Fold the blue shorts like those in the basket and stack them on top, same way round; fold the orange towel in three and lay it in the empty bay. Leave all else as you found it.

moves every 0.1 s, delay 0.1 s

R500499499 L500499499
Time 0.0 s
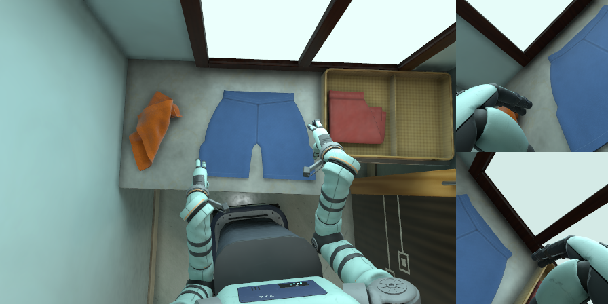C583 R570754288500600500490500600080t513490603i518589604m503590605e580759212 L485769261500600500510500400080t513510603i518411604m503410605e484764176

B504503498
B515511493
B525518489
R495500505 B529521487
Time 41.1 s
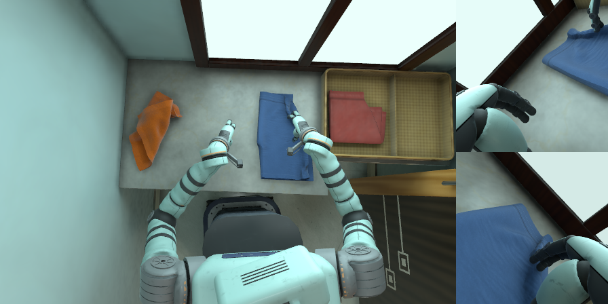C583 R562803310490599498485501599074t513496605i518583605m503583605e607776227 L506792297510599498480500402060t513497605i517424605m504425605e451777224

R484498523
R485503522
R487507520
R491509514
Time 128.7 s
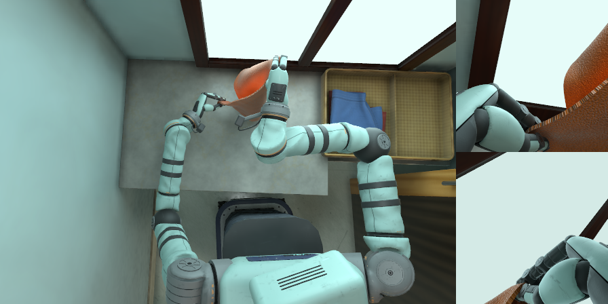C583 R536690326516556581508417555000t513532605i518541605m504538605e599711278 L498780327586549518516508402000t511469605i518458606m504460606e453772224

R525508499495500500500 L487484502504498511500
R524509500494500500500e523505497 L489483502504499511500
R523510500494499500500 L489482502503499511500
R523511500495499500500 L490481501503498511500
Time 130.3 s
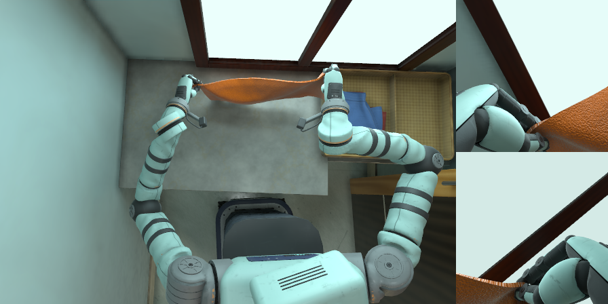C583 R572717329511580559503440580000t513532605i518541605m504538605e636721267 L481747332532586540510539408000t512469605i518458606m504460606e441757237

R512519501494499499500 L502474501503499512500
R511519501495499499500 L502473500504498512500
R510519501495499500500e510502493 L502474500504498511500
R507515500496499500500e508500494 L502478500503499509500
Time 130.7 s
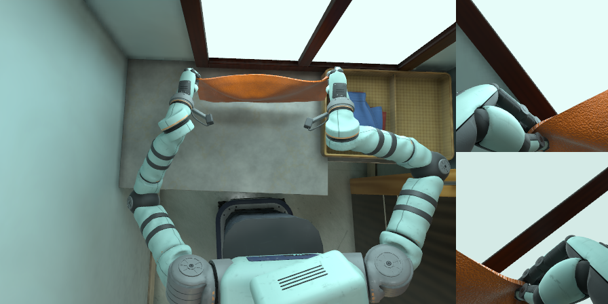C583 R577727330511584553501447585000t513532605i518541605m504538605e641723263 L481736333515588545504545411000t512469605i518458606m504460606e442751244

R504510500497499500500 L501484500502499506500
R502505499 L500491499501499503500
R501501499499500500500
hold
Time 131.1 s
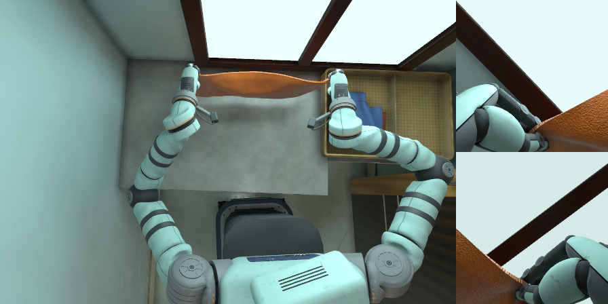C583 R578731330510586550500450587000t513532604i518541605m504538605e642723262 L481731333507588547502547412000t512469605i518458606m504460606e442748246

hold
hold
hold
hold
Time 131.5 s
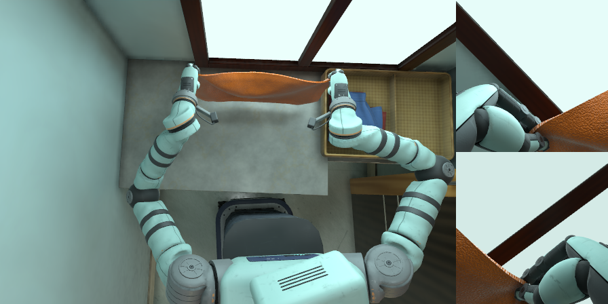C583 R578731330510586549500450587000t513532604i518541605m504538605e642723262 L481731333508588547502547412000t512469605i518458606m504460606e442748246

hold
hold
hold
hold
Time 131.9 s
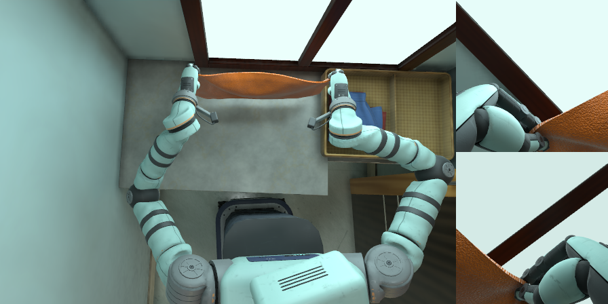C583 R578731330510586549500450587000t513532604i518541605m504538605e642723262 L481731333508588547502547412000t512469605i518458606m504460606e442748246

hold
hold
hold
hold
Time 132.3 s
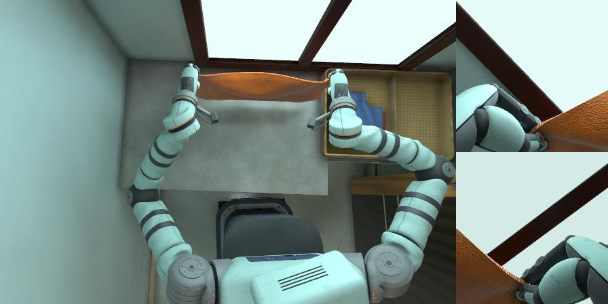C583 R578731330510586549500450587000t513532604i518541605m504538605e642723262 L481731333508588547502547412000t512469605i518458606m504460606e442748246

hold
hold
hold
hold
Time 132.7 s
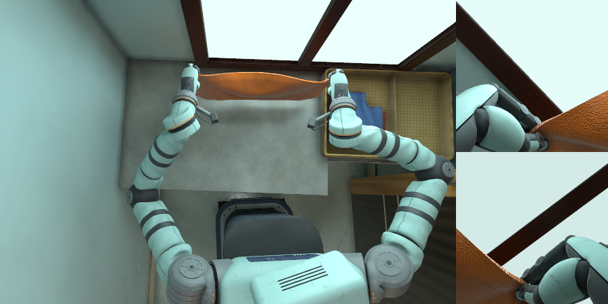C583 R578731330510586549500450587000t513532604i518541605m504538605e642723262 L481731333508588547502547412000t512469605i518458606m504460606e442748246

hold
hold
hold
hold
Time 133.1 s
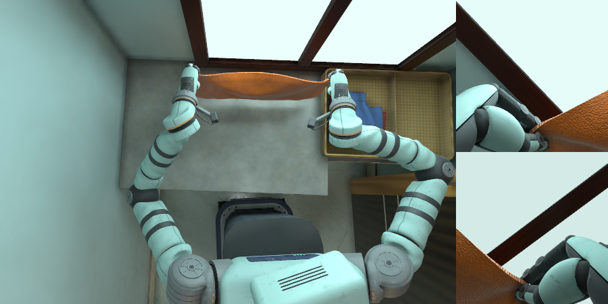C583 R578731330510586549500450587000t513532604i518541605m504538605e642723262 L481731333508588547502547412000t512469605i518458606m504460606e442748246

hold
hold
hold
hold
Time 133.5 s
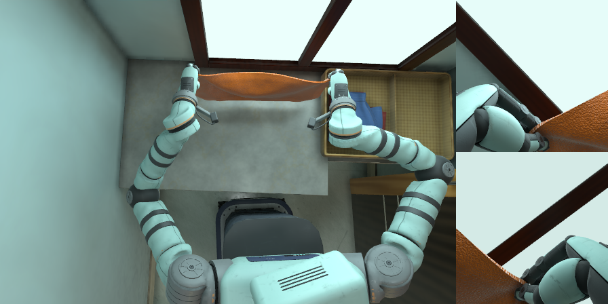C583 R578731330510586549500450587000t513532604i518541605m504538605e642723262 L481731333508588547502547412000t512469605i518458606m504460606e442748246

hold
hold
hold
R499498498e494515500
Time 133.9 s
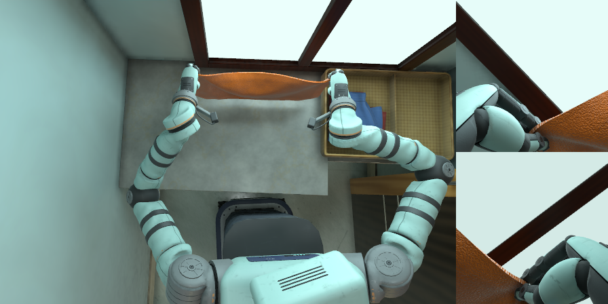C583 R578731330510586549500450587000t513532604i518541605m504538605e642723262 L481731333508588547502547412000t512469605i518458606m504460606e442748246

Re487532498
Re481540497
Re477541495
Re474539494
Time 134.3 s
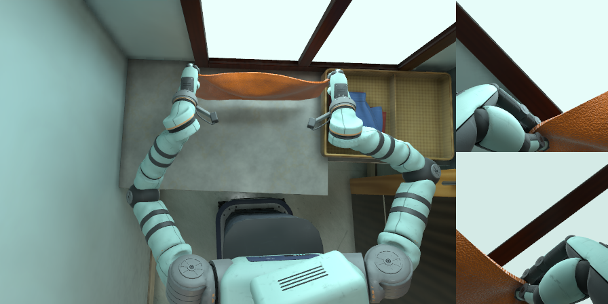C583 R578731330510587549500451587000t513532604i518541605m504538605e635738261 L481731333508588547502547412000t512469605i518458606m504460606e442748246

R501499499e481525496
Re492510498
hold
hold
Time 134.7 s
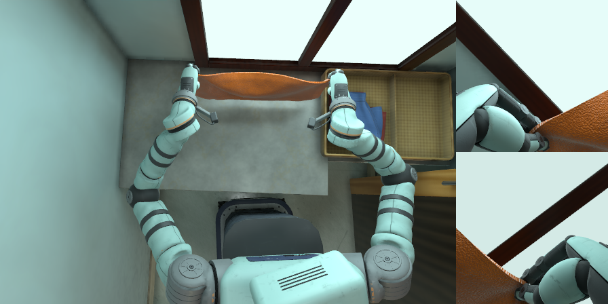C583 R578731330510586549500451587000t513532604i518541605m504538605e630745259 L481731333508588547502547412000t512469605i518458606m504460606e442748246

hold
hold
hold
hold
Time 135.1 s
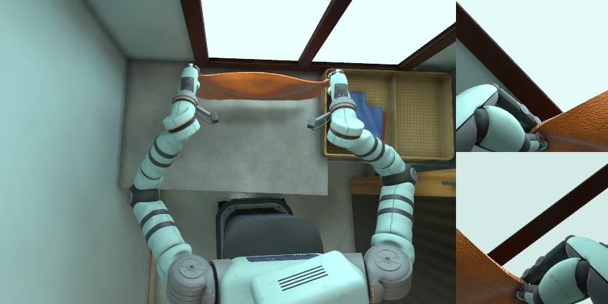C583 R578731330510586549500450587000t513532604i518541605m504538605e630745259 L481731333508588547502547412000t512469605i518458606m504460606e442748246

hold
hold
hold
R498502502 L498502501
R495508505 L495508504
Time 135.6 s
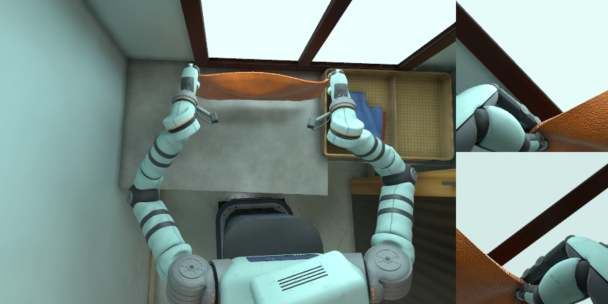C583 R578732330511586549500450587000t513532604i518541605m504538605e629745259 L481731334507588547502547412000t512469605i518458606m504460606e442748245

R492514505 L492515505500501500500
R491519504501499500500 L490519504
R492521498 L492521498
R496520491500498501500 L495520490500501500500
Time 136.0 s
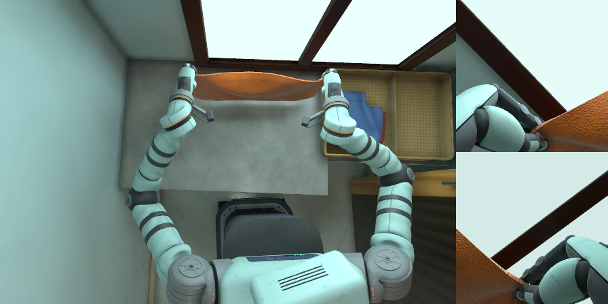C583 R575739332510586550499450587000t513532604i518541605m504538605e629748258 L478739336508588547501547412000t512469605i518458606m504460606e440752241

R499517483499497501500 L498517483499501500500
R501515478499497501500e510509487 L500514479499501500500
R501514477498498501500e511508487 L500513477499501500500
R500513477498497501500 L500514477499501500500
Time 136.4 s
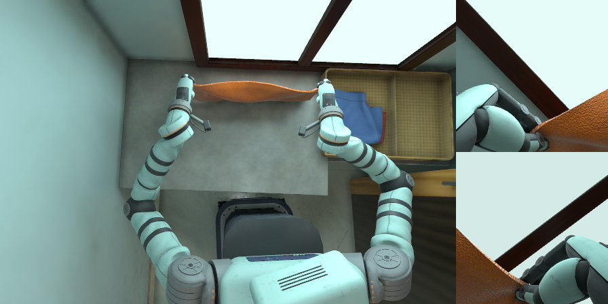C583 R574747325507587549497451587000t513532604i518541605m504538605e633753252 L477747328509588546500546411000t512469605i518458606m504460606e437757233

R500513477498497502500 L499513477498502500500
R500513476498497502500 L499512476
R500512476498496501500 L499512476498502499500
R500512476498496501500 L499512476
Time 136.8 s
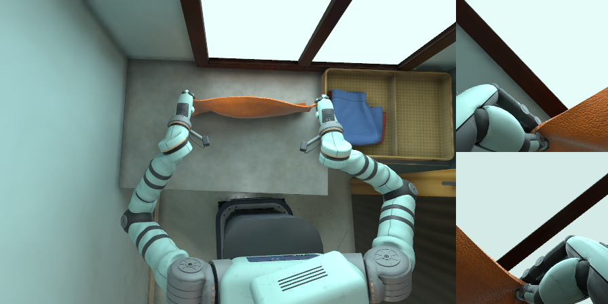C583 R574754314502588547493453588000t513532604i518541605m504538605e637757244 L476754317510590543498544410000t512469605i518458606m504460606e434760223

R500513476498497501500 L500513476499502500500
R500513477498497501500e510505485 L500513477498502500500
R500514478498497501500e511503485 L499514478
R500515478498497501500e511503484 L499515478499501500500
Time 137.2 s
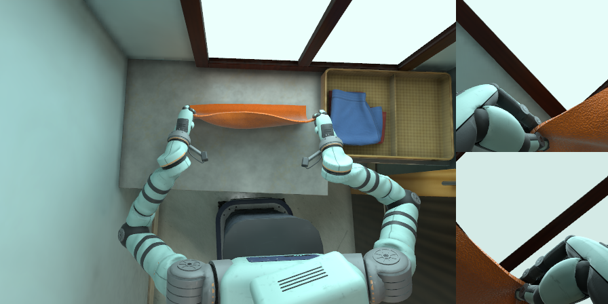C583 R574760305499589545490455589000t513532604i518541605m504538605e641760237 L476760308512590541496542409000t512469605i518458606m504460606e432763213

R500515478498497502500 L499515478499502500500
R500516479498497502500 L500516478498502499500
R500517479498497501500 L500516479
R500517480498497501500 L499516480499501500500
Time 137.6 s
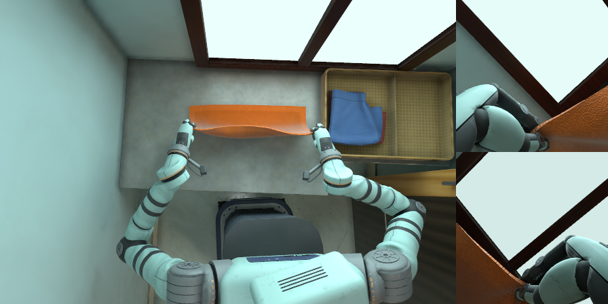C583 R573767296495590542487457589000t513533604i518541605m504538605e645761229 L476767299513591540495540409000t512469605i518458606m504460606e431765201

R500517480498497501500 L499517480498502500500
R500517481498497501500 L499517481
R500514484498497501500 L499514485499501500500
R500509489 L500509489499501500500
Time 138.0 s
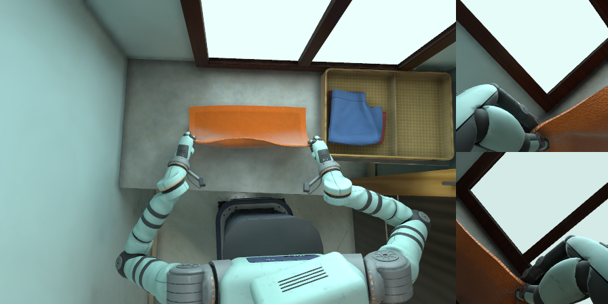C583 R573775287492591540483460590000t513533604i518541605m504538605e649762221 L475775291514592538493539408000t512469605i518458606m504460606e431765191

R500504494 L500504494
hold
L500499499
hold
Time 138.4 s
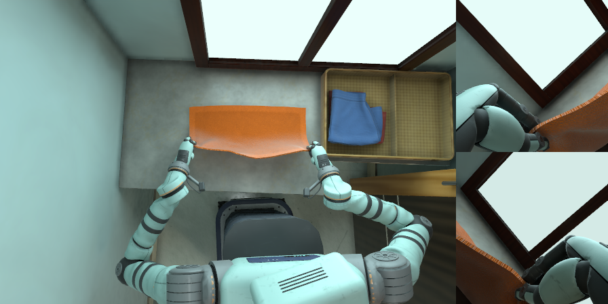C583 R573777285491592539482460590000t513533604i518541605m504538605e649762220 L475777289514592537492538408000t512469605i518458606m504460606e431765190

hold
R500499499
Re502497503
hold
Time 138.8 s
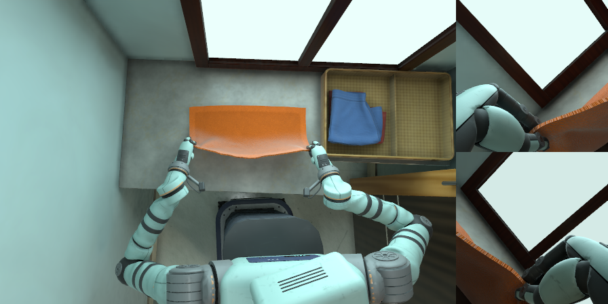C583 R573777285491592539482460590000t513533604i518541605m504538605e649762220 L475777288514592537492538408000t512469605i518458606m504460606e431765189

hold
hold
hold
hold
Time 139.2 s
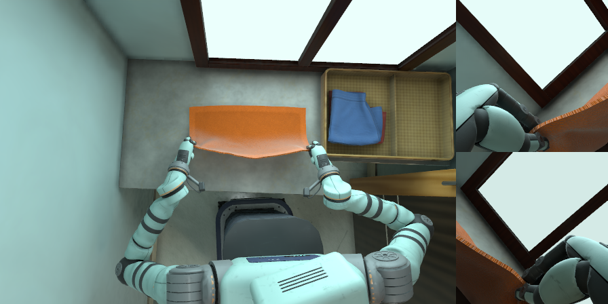C583 R573777285491592539482460590000t513533604i518541605m504538605e650761221 L475777288514592537492538408000t512469605i518458606m504460606e431765189

hold
hold
hold
hold
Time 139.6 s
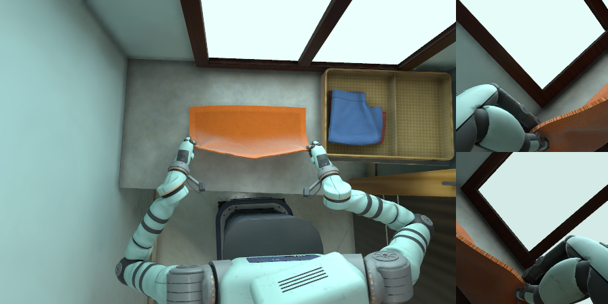C583 R573777285491592539482460590000t513533604i518541605m504538605e650761221 L475777288514592537492538408000t512469605i518458606m504460606e431765189

hold
hold
hold
R500502496500499500500 L500502496
R500506492 L499507492
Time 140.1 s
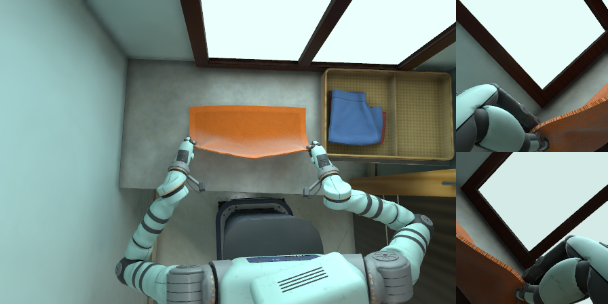C583 R573779285491592539482460590000t513533604i518541605m504538605e650761220 L475778288514592537492538408000t512469605i518458606m504460606e431765189

R500511488499498501500 L498511488500501500500
R500514485498497501500 L498514485499501500500
R500515484498497501500 L498515484498501500500
R500515485499497501500 L498515484499501500500
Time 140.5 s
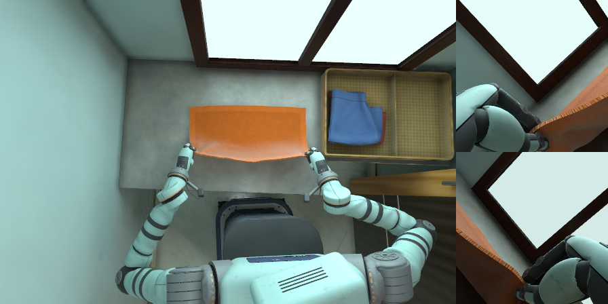C583 R573784279489592536479462590000t513533604i518541605m504538605e652761215 L474784282515592535491537407000t512469605i518458606m504460606e431765181

R500515485499497501500 L497515484499502499500
R500515484498497501500 L497515484
R499516484498497501500e505497491 L497516484499501500500
R499516484498497501500e505497491 L498516484499501500500
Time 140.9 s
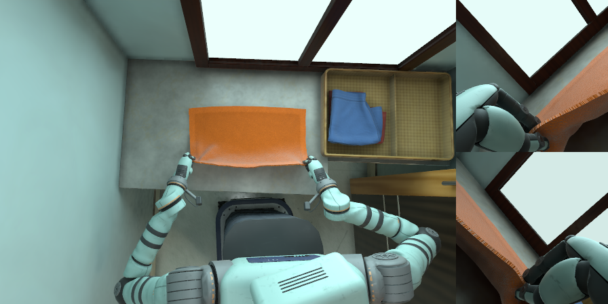C583 R572793272485593533475464590000t513533604i518541605m504538605e654760210 L473793275516593533490535407000t512469605i518458606m504460606e431763173

R499515484498497501500e504498491 L498515484498501500500
R500515484498497501500 L498515484498502500500
R500515484498496501500 L497515484
R499515484497496501500 L497515484499502500500
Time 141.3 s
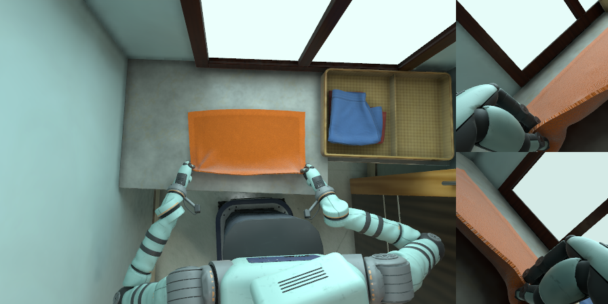C583 R572799266483594530472466590000t513533604i518541605m504538605e656759205 L472799269517593532488534407000t512469605i518458606m504460606e431760166

R499515483497496501500 L498515484498502499500
R499514484498497501500 L498514485498501500500
R499511487498497501500 L498511487499501500500
R500508491 L498508490499501500500
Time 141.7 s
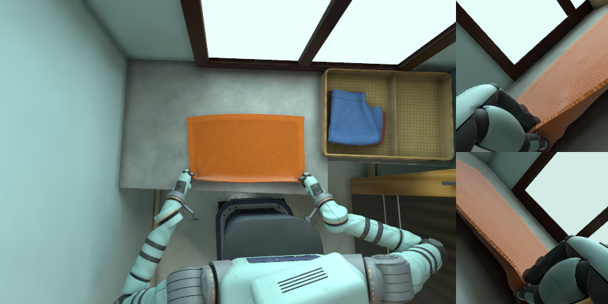C583 R571806259480594526467469589000t513533604i518541605m504538605e657759202 L471805262518594529486532406000t512469605i518458606m504460606e431758162

R501504495 L499504495
hold
hold
hold
